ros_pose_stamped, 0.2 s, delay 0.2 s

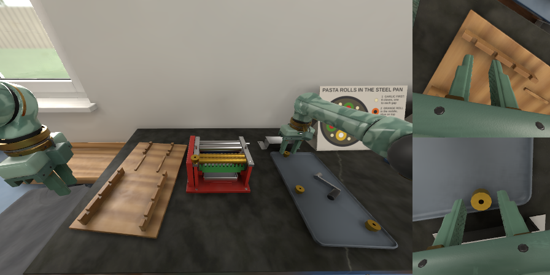R 635 -366 958, 0 0 -100, 0 100 0, 40. L 389 342 1060, 0 1 -100, 97 26 0, 22. Base. Head -1 34. Camera 171 -1 1349, 82 -1 -57, -1 -100 0
right_pose: {position: {x: 0.6350, y: -0.3658, z: 0.9584}, orientation: {x: -0.002, y: 1.000, z: 0.000, w: 0.001}}
right_gripper: {position: 0.0404}
left_pose: {position: {x: 0.3886, y: 0.3416, z: 1.0602}, orientation: {x: -0.608, y: -0.794, z: -0.002, w: 0.004}}
left_gripper: {position: 0.0215}
base: {forward: 0.0000, left: 0.0000, turn_left: 0.000}
head: {pan: -0.011, tilt: 0.600}

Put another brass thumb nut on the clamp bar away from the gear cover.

right_pose: {position: {x: 0.6345, y: -0.3658, z: 0.9478}, orientation: {x: -0.001, y: 1.000, z: 0.000, w: 0.001}}
left_pose: {position: {x: 0.3887, y: 0.3420, z: 1.0600}, orientation: {x: -0.608, y: -0.794, z: -0.002, w: 0.004}}
